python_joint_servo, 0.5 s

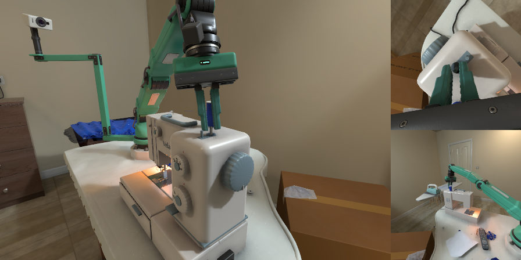R joints -30 55 17 93 23, 580 329 1062, 23 13 -96, 13 -99 -10, 12. Camera 930 329 1148, -96 -8 -27, -8 100 0
arm.servo_j([-0.516, 0.956, 0.303, 1.616, 0.395])
arm.gripper.move(0.012)

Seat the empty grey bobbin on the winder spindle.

arm.servo_j([-0.532, 0.780, 0.549, 1.441, 0.394])
